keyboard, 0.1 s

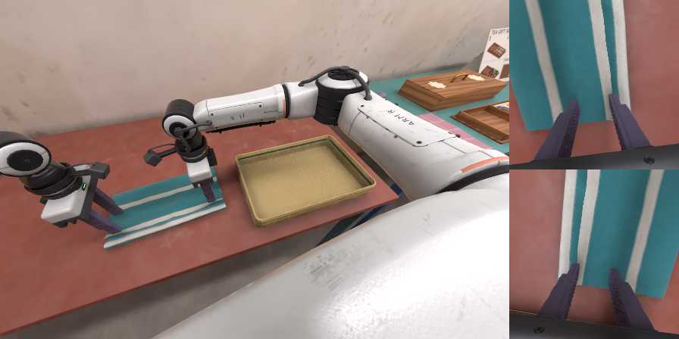R -142 451 289, 0 100 0, -36 0 93, 44. L -385 452 194, 0 100 0, 37 0 -93, 44. Base. Head -25 50. Camera 1291, 0 77 64, 100 0 0

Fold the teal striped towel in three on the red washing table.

R> a1 f4 x3 L> f4
